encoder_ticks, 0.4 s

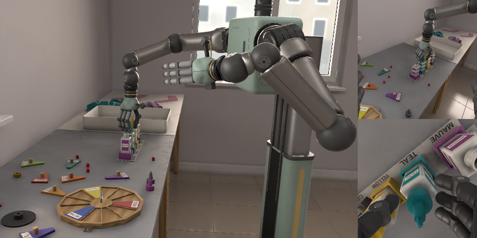R joints 83 57 -101 92 -74 -4 82, 515 -377 134, 0 0 -100, 74 68 -1, 44, tips 0 -32 145, 23 29 147, 0 30 146, -23 29 147. L joints -16 47 47 136 -69 38 157, 379 225 463, 33 -93 -16, -94 -34 4, 126, tips 0 76 145, 23 -74 147, 0 -74 147, -23 -74 147. Torso joints 845. Base. Camera 630 1355 585, -19 -95 -23, -98 19 4
2994,2702,898,3096,1212,1998,2978,44,0,-32,145,23,29,147,0,30,146,-23,29,147,1871,2579,2580,3598,1261,2484,3840,126,0,76,145,23,-74,147,0,-74,147,-23,-74,147,845,0,0,2048

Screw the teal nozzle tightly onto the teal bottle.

2993,2706,899,3101,1216,1995,2983,16,0,-16,145,23,13,147,0,14,146,-23,13,147,1871,2579,2580,3598,1261,2484,3840,126,0,76,145,23,-74,147,0,-74,147,-23,-74,147,845,0,0,2048
